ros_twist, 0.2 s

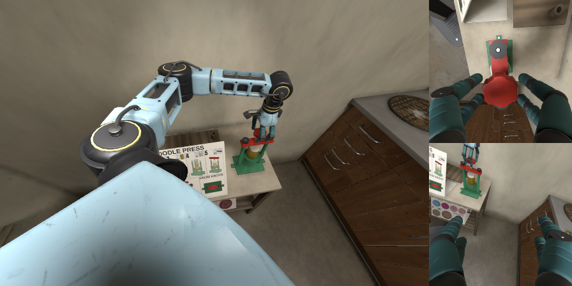R 456 -335 453, 45 68 -58, 89 -33 31, 112, tips 19 -66 131, 19 66 131, -19 66 131, -19 -66 131. L 505 218 282, 0 0 -100, 58 82 0, 54, tips 19 35 131, 19 -35 131, -19 -35 131, -19 35 131. Base. Head 49 54. Camera 102 54 754, 38 44 -81, 75 -66 0

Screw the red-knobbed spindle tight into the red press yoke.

right_twist: {linear: {x: 0.000, y: 0.000, z: 0.000}, angular: {x: 0.00, y: 0.00, z: 0.00}}
right_gripper: {position: 0.112}
right_thumb: {thumb_x: 0.000, thumb_y: 0.000, thumb_z: 0.000}
right_index: {index_x: 0.000, index_y: 0.000, index_z: 0.000}
right_middle: {middle_x: 0.000, middle_y: 0.000, middle_z: 0.000}
right_ring: {ring_x: 0.000, ring_y: 0.000, ring_z: 0.000}
left_twist: {linear: {x: 0.001, y: -0.001, z: 0.004}, angular: {x: 0.00, y: 0.00, z: 2.00}}
left_gripper: {position: 0.054}
left_thumb: {thumb_x: 0.000, thumb_y: 0.000, thumb_z: 0.000}
left_index: {index_x: 0.000, index_y: 0.000, index_z: 0.000}
left_middle: {middle_x: 0.000, middle_y: 0.000, middle_z: 0.000}
left_ring: {ring_x: 0.000, ring_y: 0.000, ring_z: 0.000}
cmd_vel: {linear: {x: 0.000, y: 0.000}, angular: {z: 0.00}}
head: {pan: 0.00, tilt: 0.00}
